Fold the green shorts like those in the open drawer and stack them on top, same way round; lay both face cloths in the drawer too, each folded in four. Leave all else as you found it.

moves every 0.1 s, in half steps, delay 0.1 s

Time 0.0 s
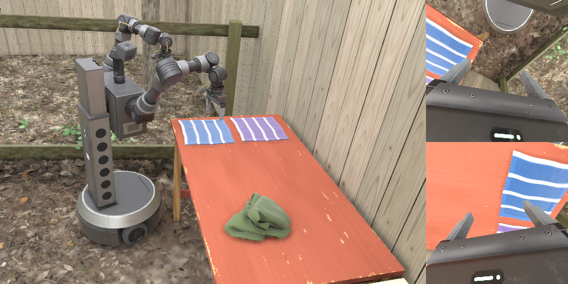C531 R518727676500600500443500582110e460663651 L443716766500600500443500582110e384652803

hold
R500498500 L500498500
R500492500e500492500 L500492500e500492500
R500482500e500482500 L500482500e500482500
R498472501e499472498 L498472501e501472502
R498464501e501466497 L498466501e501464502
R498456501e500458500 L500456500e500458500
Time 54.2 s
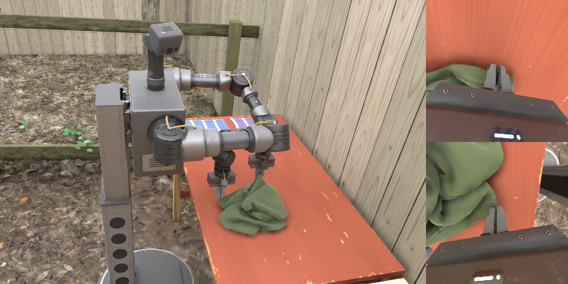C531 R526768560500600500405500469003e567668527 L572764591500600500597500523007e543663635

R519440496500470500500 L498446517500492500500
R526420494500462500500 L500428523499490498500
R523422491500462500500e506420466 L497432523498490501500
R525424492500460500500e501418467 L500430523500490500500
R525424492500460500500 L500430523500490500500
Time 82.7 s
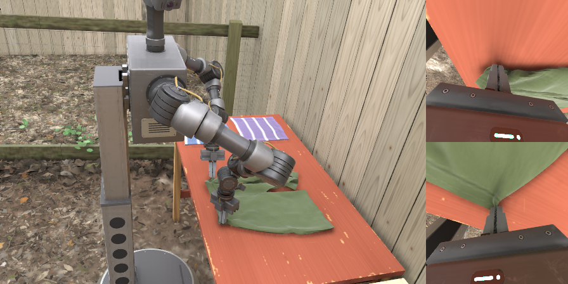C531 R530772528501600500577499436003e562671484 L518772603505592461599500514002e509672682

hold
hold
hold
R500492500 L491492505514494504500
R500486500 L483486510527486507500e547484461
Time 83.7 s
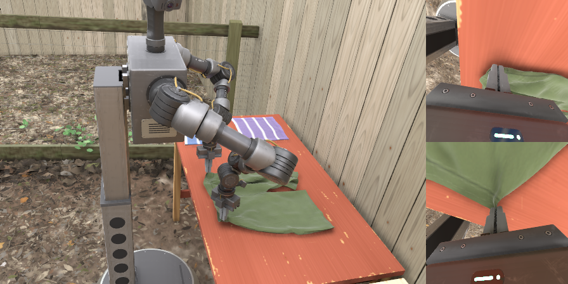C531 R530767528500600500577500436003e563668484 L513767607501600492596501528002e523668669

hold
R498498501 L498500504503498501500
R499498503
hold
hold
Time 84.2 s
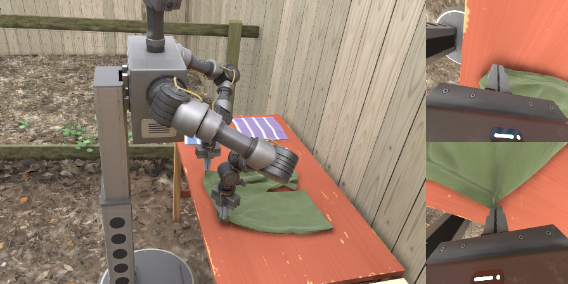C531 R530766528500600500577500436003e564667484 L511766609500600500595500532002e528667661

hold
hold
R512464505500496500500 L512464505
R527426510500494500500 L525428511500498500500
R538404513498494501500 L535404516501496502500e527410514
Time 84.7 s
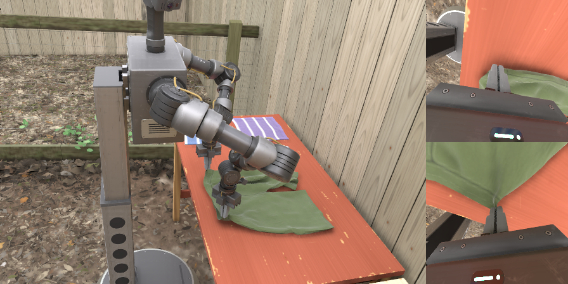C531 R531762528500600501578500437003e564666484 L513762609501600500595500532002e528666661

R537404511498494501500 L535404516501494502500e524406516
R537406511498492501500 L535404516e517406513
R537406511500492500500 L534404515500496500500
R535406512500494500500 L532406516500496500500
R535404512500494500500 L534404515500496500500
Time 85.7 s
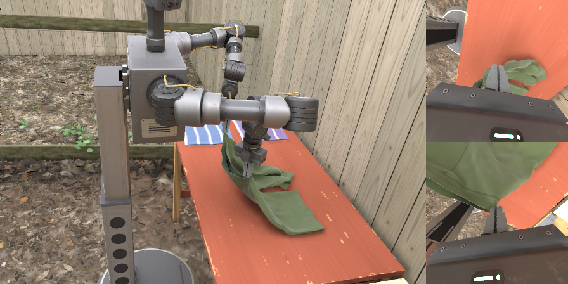C531 R549715534500600500584500446003e571623484 L530715617499600500592501539002e531622671

R554402517501494490500e481400495 L552402518503496489500
R559402517502496487500e477412488 L560402518502496487500e470402504
R560404516502496487500e476424486 L560404518502496487500e465398500
R562402515502496487500e472424488 L561400517502494487500e462408499
R560402516504496486500e465414495 L559402517504494486500e466428501
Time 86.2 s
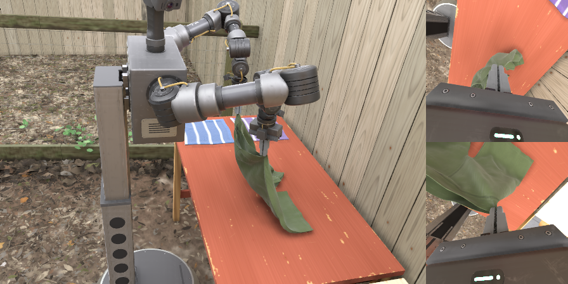C531 R563691538508600501586494450003e567600482 L543691621508600501591492542002e524599673

R559402517504496486500e463416496 L560404518504496486500e468440500
R560402518502496487500e464428498 L559402521504496486500e464430491
R559402517502496487500e469444499 L558402519502496487500e460424484
R560402516502496487500e469446502 L559402517504496486500e464432482
R559402514504494486500e458434508 L560402516504496486500e471448482
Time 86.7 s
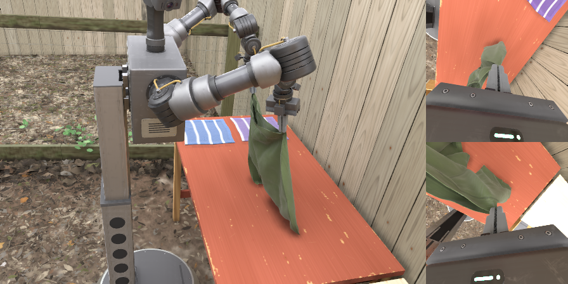C531 R578667542518598504587486452003e558582481 L558667626518598504588482545002e514581672

R558408515502496487500e459438513 L556406516504496486500e476458484
R537438511501496490500 L536440514502496492500e484474489
L514474508
hold
L502500499
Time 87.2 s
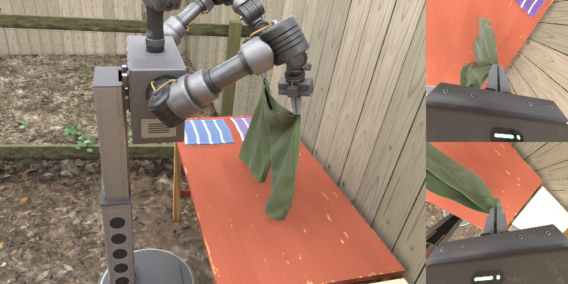C531 R587652545525597506587480455003e551571483 L567652629525597506585475547002e510573669

R501500497
hold
hold
R497498499
R497498499
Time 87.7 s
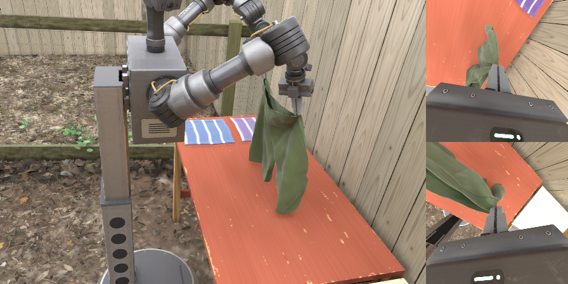C531 R587652544525597506587480455003e551571483 L567652628525597506585475547002e510573669

hold
hold
hold
hold
hold
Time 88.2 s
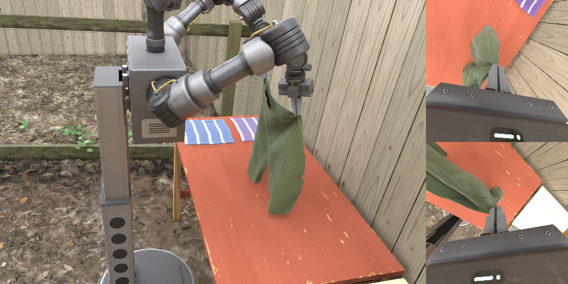C531 R587652544525597506587480455003e551571483 L567652628525597506585475547002e510573669

hold
hold
hold
hold
hold
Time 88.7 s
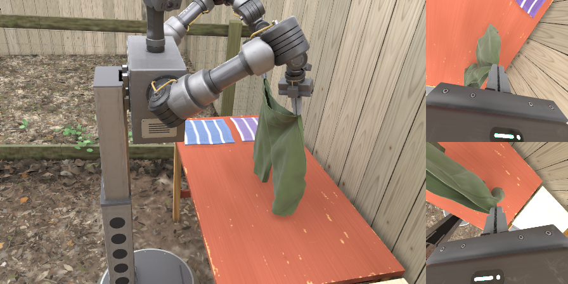C531 R587652544525597506587480455003e551571483 L567652628525597506585475547002e510573669

hold
hold
hold
hold
hold
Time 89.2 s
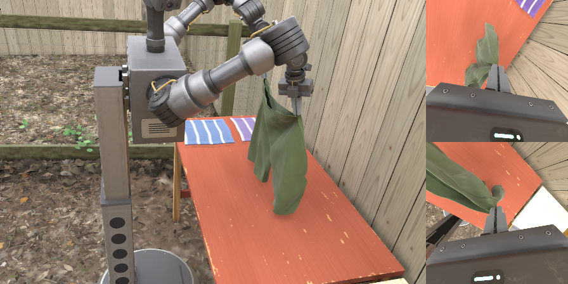C531 R587652544525597506587480455003e551571483 L567652628525597506585475547002e510573669

hold
hold
hold
hold
hold
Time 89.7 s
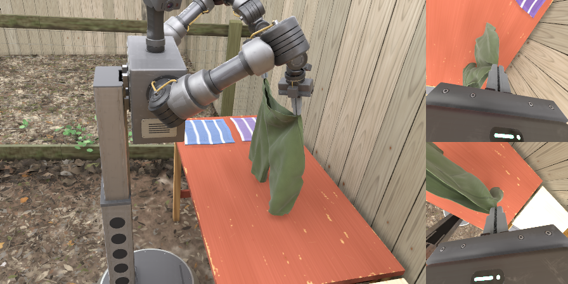C531 R587652544525597506587480455003e551571483 L567652628525597506585475547002e510573669

hold
hold
hold
hold
hold
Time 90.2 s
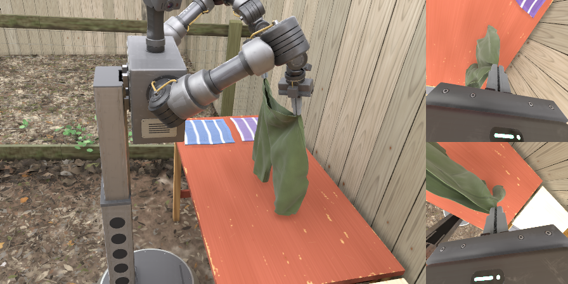C531 R587652544525597506587480455003e551571483 L567652628525597506585475547002e510573669

hold
hold
hold
hold
hold
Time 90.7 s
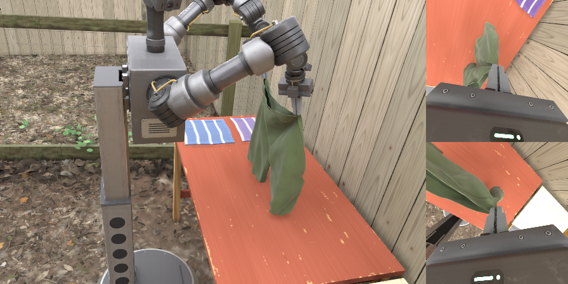C531 R587652544525597506587480455003e551571483 L567652628525597506585475547002e510573669

hold
hold
hold
hold
hold
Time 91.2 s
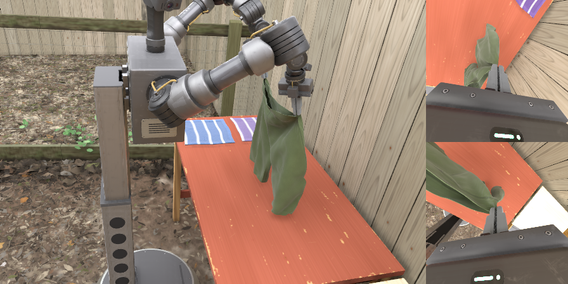C531 R587652544525597506587480455003e551571483 L567652628525597506585475547002e510573669

hold
hold
hold
hold
hold
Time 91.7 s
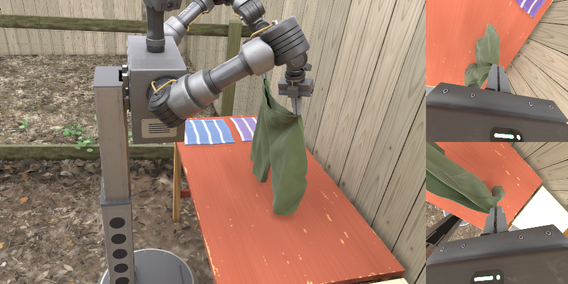C531 R587652544525597506587480455003e551571483 L567652628525597506585475547002e510573669

hold
hold
hold
hold
hold
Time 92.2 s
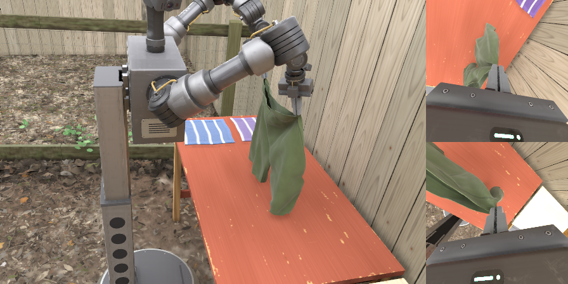C531 R587652544525597506587480455003e551571483 L567652628525597506585475547002e510573669

hold
hold
hold
hold
R535496507501500490500 L534498510501500490500
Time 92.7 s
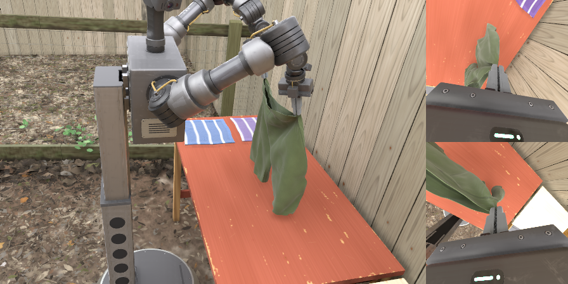C531 R587652544525597506587480455003e551571483 L567652628525597506585475547002e510573669

R569496515505500481500 L568496518505500481500
R592496518506500475500 L591496525506500475500
R595498519506500475500 L593496524505500474500
R596496518505500474500 L593496524505500474500e518514494
R592494518507500473500 L589492524507500473500e518512492
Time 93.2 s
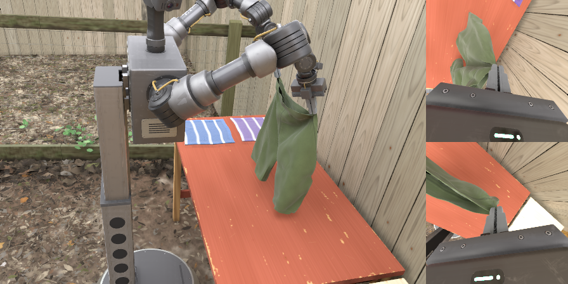C531 R605652548539591509583469454003e554574486 L585652633540591509580461545002e513576668

R589490517506500471500 L587492525507500473500e518516492
R589492517507500473500 L589492524507500473500e519522493
R592492518507500473500 L590494526505500474500e521524492
R595494519507502473500 L591494525505500474500
R594494517505502474500 L591492525507500473500
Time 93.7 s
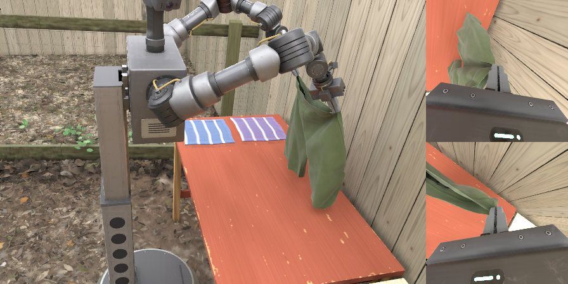C531 R627650552558580514575455452003e558580490 L606650639558580514570443543002e518580665

R592492518505500474500e517526525 L590492523507500473500
R589490517507500473500e516526523 L587490525506500471500
R589490517506500471500 L587490525506500471500
R589490517506500471500 L587490525507500473500
R585492515505500474500 L583492523506500475500e527534482
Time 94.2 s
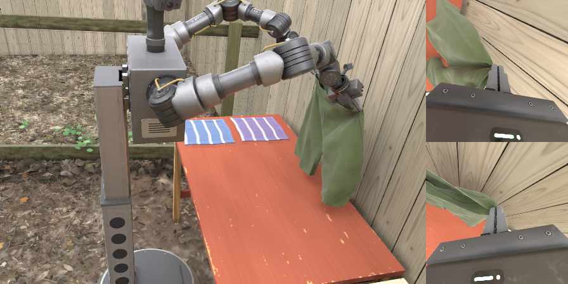C531 R649649557574565517563442449003e562587496 L628649645574565517555427539002e524588663

R558494508504500484500 L556494516503500482500
R524496502502500492500 L523496507
hold
hold
hold
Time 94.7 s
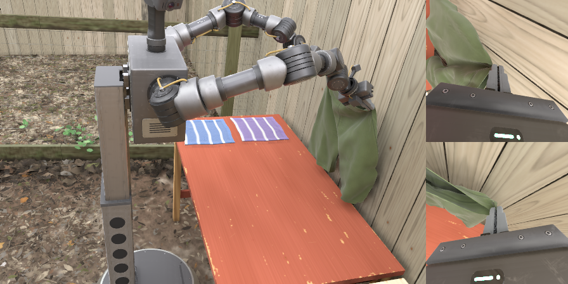C531 R659648559579558519558438447003e565592499 L638648647580557518548421538002e528593661

hold
hold
hold
hold
hold
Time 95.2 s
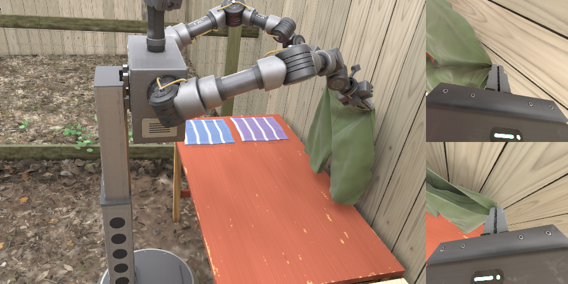C531 R659648559579558519558438447003e565592499 L638648647580557518548421538002e528593661

hold
R498498497
hold
hold
hold
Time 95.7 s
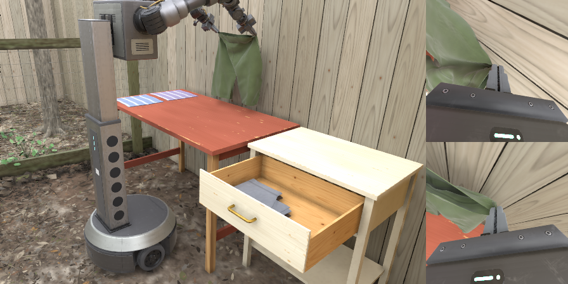C521 R570524785562558553575438479003e513468690 L512524855563557552526421555002e408468818

hold
hold
hold
hold
hold
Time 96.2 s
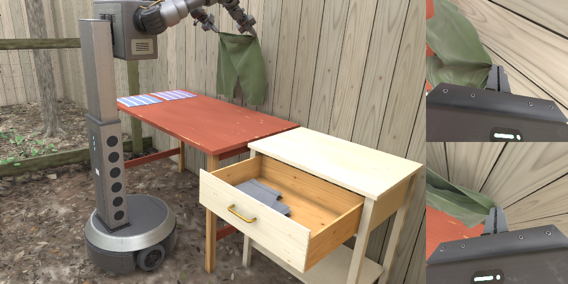C521 R570524785562558553575438479003e513468690 L512524855563557552526421555002e408468818

hold
hold
hold
hold
hold
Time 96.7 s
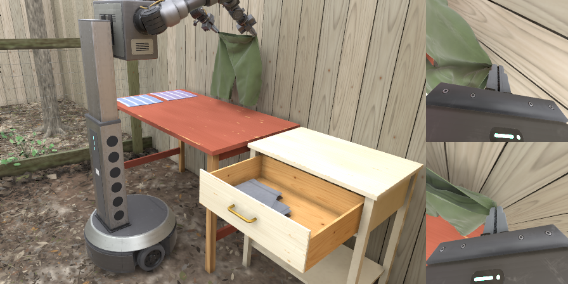C521 R570524785562558553575438479003e513468690 L512524855563557552526421555002e408468818

hold
hold
hold
hold
hold
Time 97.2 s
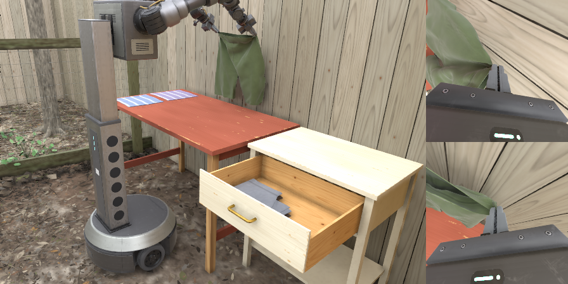C521 R570524785562558553575438479003e513468690 L512524855563557552526421555002e408468818

hold
hold
hold
hold
hold
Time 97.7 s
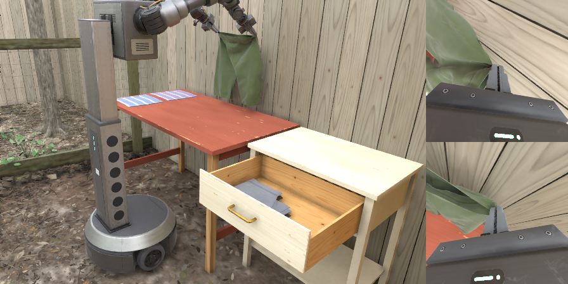C521 R570524785562558553575438479003e513468690 L512524855563557552526421555002e408468818

hold
hold
hold
hold
hold
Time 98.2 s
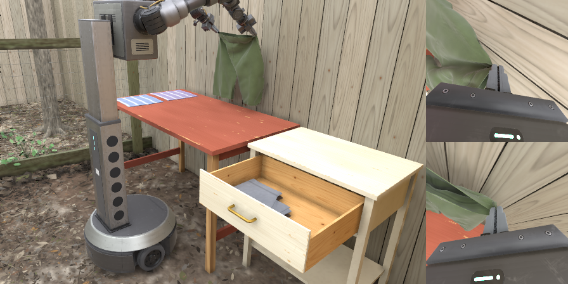C521 R570524785562558553575438479003e513468690 L512524855563557552526421555002e408468818

hold
hold
hold
hold
hold
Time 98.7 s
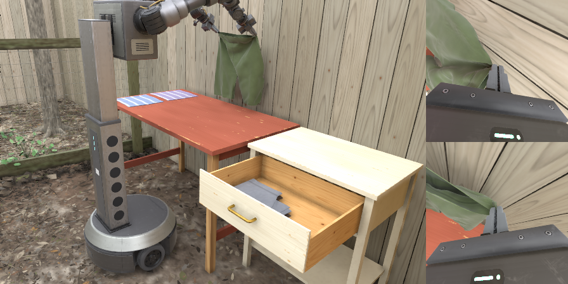C521 R570524785562558553575438479003e513468690 L512524855563557552526421555002e408468818

hold
hold
hold
R495530492 L492532497500498502500
R491564489498502500500 L486566495
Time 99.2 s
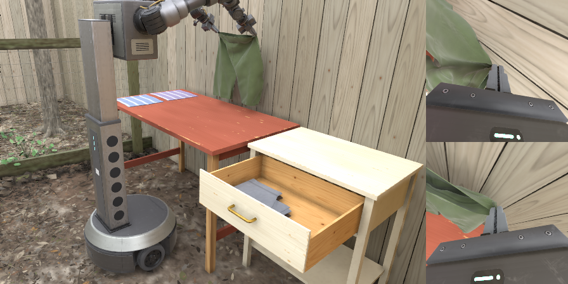C521 R570524785562558553575438479003e513468690 L512524855563557552526421555002e408468818

R489590487e526554494 L481590493
R487590485498502500500 L481588491498498502500
R468590468492502507500 L462588477493498509500e490542525
R449584451489502513500 L443586458489498513500
R432584439485500517500 L428582445487500517500
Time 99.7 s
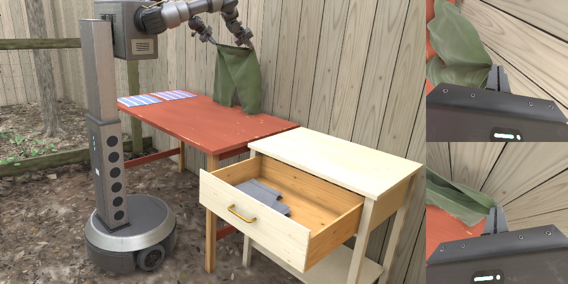C521 R566545781561561550577439480003e518477688 L507545851560562551529424558002e408477822

R427586435485500517500 L424584441487500517500
R429586437485500517500 L426586443485498519500e489520513
R434590440483502517500 L428590445485498519500e493522511
R434590440483502517500 L430590445485498519500e495522508
R434588438483500517500 L428588443485500519500e497524508
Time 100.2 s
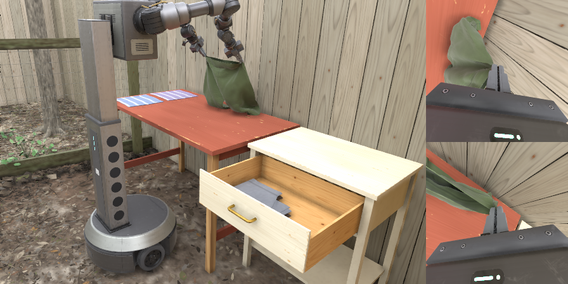C521 R549566767551575542585449487003e521482684 L490566837551575543539436566002e404483826

R429588437483500519500 L426586443485500519500
R429586437483500519500 L426584443485500519500
R429586437483502517500 L426586443483498519500
R432586439485500517500e504534504 L428586443483498519500
R430588439483500517500 L428588443485500519500
